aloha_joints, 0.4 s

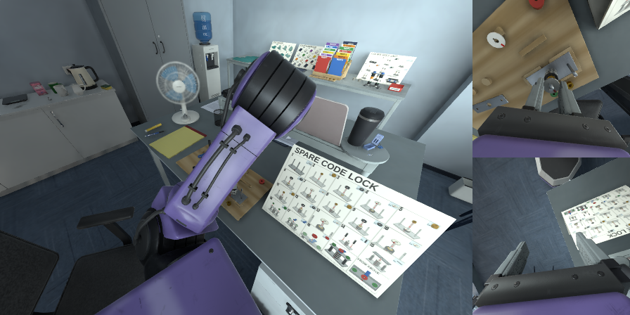R joints 152 27 59 75 12 -137 92, 461 -164 461, 0 0 -100, 0 100 0, 94. L joints 143 -8 -44 127 63 -47 84, 335 446 84, 0 0 -100, -52 -86 0, 30. Torso joints 653. Base. Head 56 42. Camera 97 70 626, 42 62 -67, 83 -56 0
[2.494, -0.136, -0.763, 2.222, 1.093, -0.814, 1.460, 0.32, 2.650, 0.467, 1.027, 1.310, 0.206, -2.383, 1.608, 1.00, 0.653, 0.000, 0.000, 0.000, 0.978, 0.731]

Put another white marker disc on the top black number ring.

[2.457, -0.091, -0.733, 2.214, 1.113, -0.748, 1.411, 0.29, 2.651, 0.468, 1.027, 1.311, 0.206, -2.383, 1.608, 1.00, 0.653, 0.000, 0.000, 0.000, 0.978, 0.731]
